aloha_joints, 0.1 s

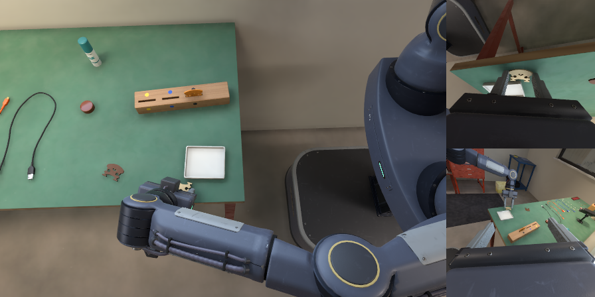R joints 33 3 -5 111 60 69 36, 435 -283 307, 59 73 -34, 80 -48 37, 110. L joints 10 82 45 33 -40 81 -94, 655 87 18, -13 -42 -90, 96 -30 0, 47. Torso joints 518. Camera 546 247 694, 0 -36 -93, -100 3 -1
[0.181, 1.430, 0.786, 0.573, -0.691, 1.416, -1.644, 0.43, 0.569, 0.047, -0.081, 1.942, 1.049, 1.212, 0.625, 1.00, 0.518]

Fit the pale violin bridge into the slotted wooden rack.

[0.172, 1.407, 0.803, 0.583, -0.684, 1.425, -1.530, 0.34, 0.570, 0.047, -0.082, 1.944, 1.050, 1.212, 0.623, 1.00, 0.518]
